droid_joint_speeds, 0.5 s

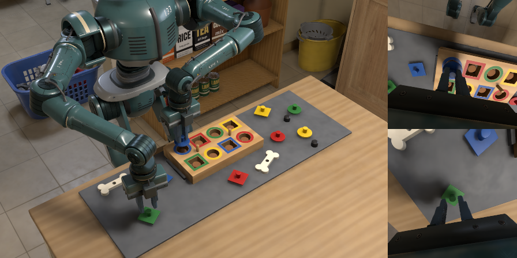R joints 95 43 -106 72 -82 79 -142, 560 -302 59, 0 0 -100, 17 99 0, 27. L joints 98 -1 -100 84 99 -81 83, 411 -89 92, 0 0 -100, 1 100 0, 15. Torso joints 398. Base. Camera 1353 -683 1073, -63 43 -65, 57 82 -2

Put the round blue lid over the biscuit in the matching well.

[-0.02, 0.00, 0.00, 0.00, -0.01, -0.02, 0.00, 0.75, -0.02, 0.00, -0.01, -0.01, -0.02, 0.02, 0.00, 0.93, 0.000, 0.000, 0.000, 0.000]
